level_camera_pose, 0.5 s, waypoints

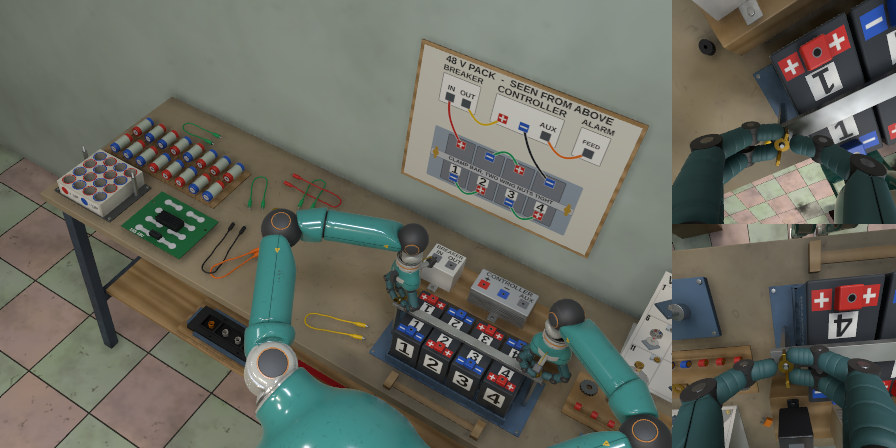R 549 1463 913, 0 100 1, -82 0 57, 9, tips 0 -15 130, 12 10 131, -12 11 131. L 239 1463 1113, 0 100 0, 45 0 -89, 8, tips 0 14 129, 12 -8 131, -12 -14 131. Base. Camera 1603, 4 73 68, 100 -5 0
R637866478500600501418500557009t500500500i500500500m500500500 L560866528500600500545500411008t500500500i500500500m500500500 B500500500

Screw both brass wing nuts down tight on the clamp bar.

R636864479500600501417500556064t500475511i500531511m500530512 L559864530500600500545500411063t500526511i500468512m500473512
